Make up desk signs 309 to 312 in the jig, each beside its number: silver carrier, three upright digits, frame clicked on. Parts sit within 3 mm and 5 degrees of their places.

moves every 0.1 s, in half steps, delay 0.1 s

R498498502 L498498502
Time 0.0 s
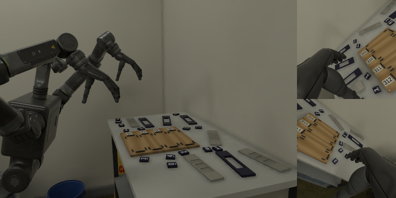C510 R451538457500600500599500516096t515488623i521606624m504606625r487607622l472604602e376515398 L470528546500600500401500484096t515512623i521394624m504394625r487393622l472396602e408511604

B503497505
B511489517
B522478533
B532469548
B539463557
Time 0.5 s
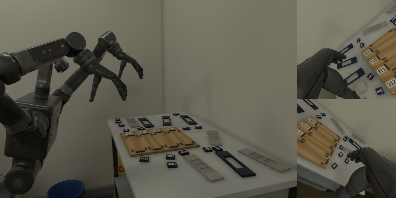C510 R461537460500600500597500523096t515488623i521606624m504606625r487607622l472604602e387515396 L474527550500600500403500477096t515512623i521394624m504394625r487393622l472396602e408511604

B543460561
L500498502 B542462560
B536467553
B528473543
B518482528
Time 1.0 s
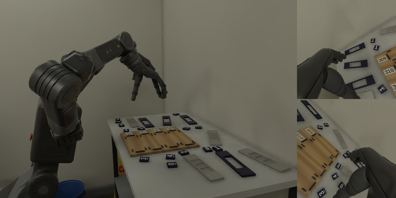C510 R498538471499600500590501543096t515488623i521606624m504606625r487607622l472604602e437515394 L491528562499600500410499457096t515512623i521394624m504394625r487393622l472396602e413511601

B508493512
hold
hold
hold
hold
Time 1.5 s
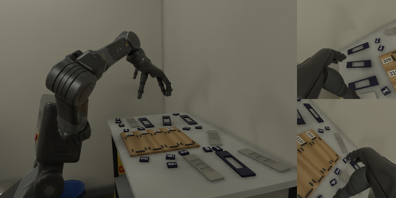C510 R500537474500600500589500546096t515488623i521606624m504606625r487607622l472604602e448515394 L490527565500600500411500454096t515512623i521394624m504394625r487393622l472396602e413511600

hold
hold
hold
hold
R498498500 L496498502
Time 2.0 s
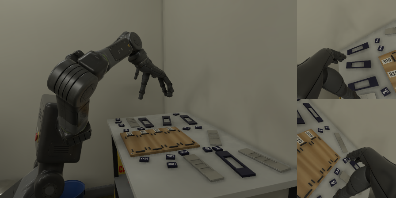C510 R501538474500600500589500546096t515488623i521606624m504606625r487607622l472604602e448515394 L492528564500600500411500454096t515512623i521394624m504394625r487393622l472396602e414511600

R504498494502502500500
R513494483506506500500 L500500500
R520492467510512501500
R527492454514516501500
R536494442518520501500
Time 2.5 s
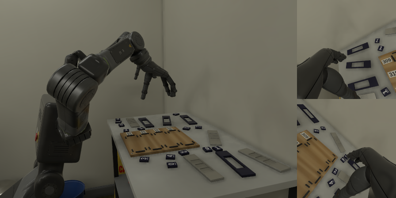C510 R505537469499600505591499541096t515488623i521606624m504606625r487607622l472604602e449518392 L492528564500600500411500454096t515512623i521394624m504394625r487393622l472396602e414511600

R544498433522524501500
R553506425524528503500e508566464
R559518419526528508500e514574469
R563532420525528510500
R567548428527528514500
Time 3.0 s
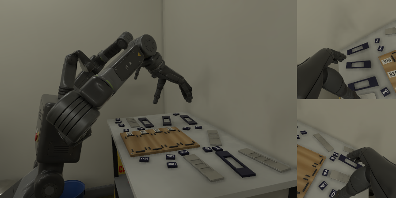C510 R518540451499596526598496519096t515488623i521606624m504606625r487607622l472604602e451534383 L492528564500600500411500454096t515512623i521394624m504394625r487393622l472396602e414511600

R572562442525528518500
R575574461523524519500e558598504
R577584483521522521500e571600516
R577590511517518523500e578596531
R576590537510514525500e585580549
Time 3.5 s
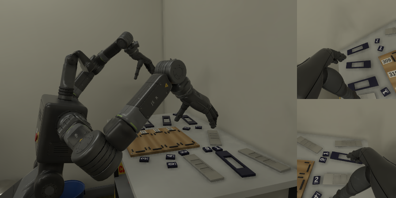C510 R537557441491587548599511498096t515488623i521606624m504606625r487607622l472604602e464558382 L492528564500600500411500454096t515512623i521394624m504394625r487393622l472396602e414511600

R570584564505508522500e590566566
R564572592499504520500e593550580
R557556610493502516500e591530590
R547538619485502511500e586510597
R538520627480500507500e578492603
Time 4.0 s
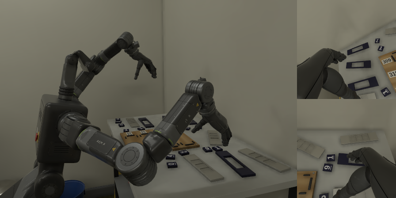C510 R554576461478584549595529493096t515488623i521606624m504606625r487607622l472604602e486573399 L492528564500600500411500454096t515512623i521394624m504394625r487393622l472396602e414511600

R528504628476500501500e570476606
R520492623472500494500e558466606
R513484615471500490500e548460605
R508476605469498486500e536452598
R502472590469498484500e525450588
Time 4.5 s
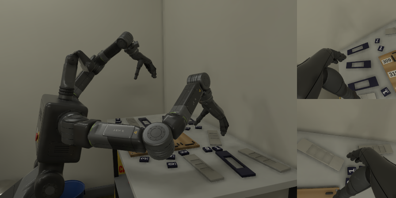C510 R561577491479594528596525487096t515488623i521606624m504606625r487607622l472604602e503567426 L492528564500600500411500454096t515512623i521394624m504394625r487393622l472396602e414511600

R499466578471500482500e517448581
R498464566475502480500e510452571
R497462554479502481500e504458560
R495466542483502483500e501464548
R496472530487502487500e500472538
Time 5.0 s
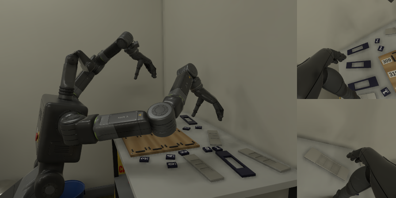C510 R562569508494600506598507483096t515488623i521606624m504606625r487607622l472604602e507555445 L492528564500600500411500454096t515512623i521394624m504394625r487393622l472396602e414510600

R497480520491500491500e498480526
R495488510494500496500
hold
R498496500
hold
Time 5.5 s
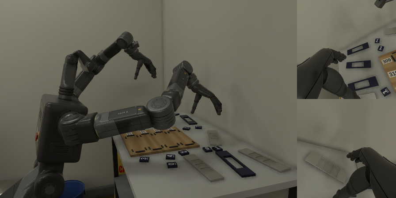C510 R562566511500600500598500482096t515488623i521606624m504606625r487607622l472604602e506550450 L492528564500600500411500454096t515512623i521394624m504394625r487393622l472396602e414511600

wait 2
R496498500
hold
Li499500500m500513500r500505501
Li497500500m500539491r500528499l501515506
Li495500500m501556468r501559478l505546502
Li495500500m502544454r502557452l507562477
